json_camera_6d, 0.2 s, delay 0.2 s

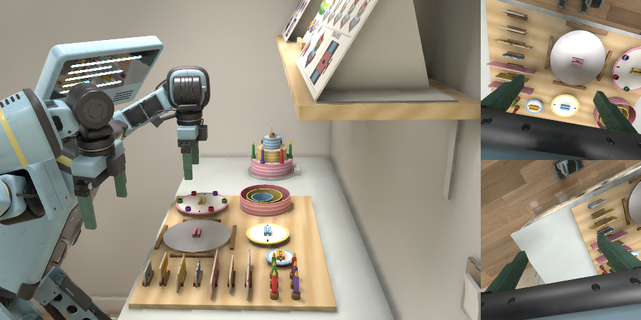R -262 90 919, 2 90 44, 26 -43 87, 110. L -129 19 1250, 2 95 32, 5 -32 95, 110. Base. Camera 676, -2 -95 -32
{"right": {"position": [-0.262, 0.090, 0.919], "rotation": [-0.966, -0.097, 0.240, 0.258, -0.426, 0.867], "gripper": 0.110}, "left": {"position": [-0.129, 0.019, 1.250], "rotation": [-0.998, 0.003, 0.055, 0.051, -0.321, 0.946], "gripper": 0.110}, "base": [0.000, 0.000, 0.000]}

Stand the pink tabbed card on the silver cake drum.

{"right": {"position": [-0.267, 0.123, 0.912], "rotation": [-0.906, -0.230, 0.355, 0.423, -0.503, 0.754], "gripper": 0.110}, "left": {"position": [-0.129, 0.019, 1.250], "rotation": [-0.998, 0.003, 0.055, 0.051, -0.322, 0.945], "gripper": 0.110}, "base": [0.000, 0.000, -0.001]}
